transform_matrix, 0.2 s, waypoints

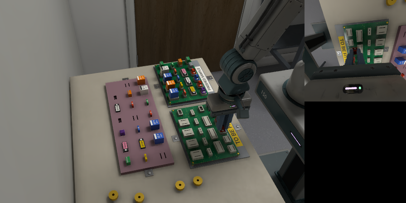R 384 61 58, 0 0 -100, 100 -1 0, 11. Base. Camera 711 566 730, -15 -69 -71, -98 22 0
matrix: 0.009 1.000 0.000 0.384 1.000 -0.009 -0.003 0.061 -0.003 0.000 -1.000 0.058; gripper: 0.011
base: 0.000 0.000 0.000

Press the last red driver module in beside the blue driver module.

matrix: 0.009 1.000 -0.004 0.370 1.000 -0.009 0.001 0.079 0.001 -0.004 -1.000 0.058; gripper: 0.000
